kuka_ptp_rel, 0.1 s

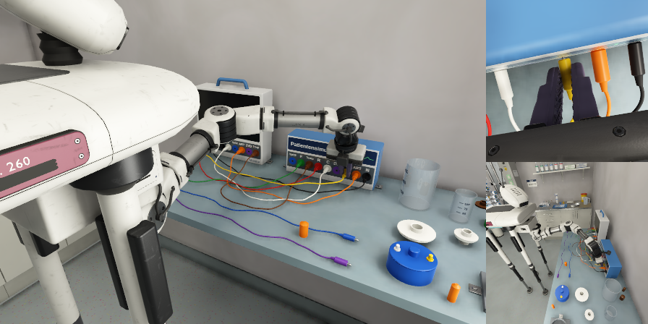R joints -10 104 95 74 -83 -80 -66, 869 -279 60, 39 1 -92, 1 -100 -1, 11. Torso joints 550. Base. Camera -103 -472 535, 77 47 -42, 51 -86 -2

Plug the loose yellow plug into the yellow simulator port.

PTP_REL {A1 0.21, A2 -0.13, A3 0.02, A4 -0.51, A5 0.03, A6 0.02, A7 0.31}
GRIP(0.0)
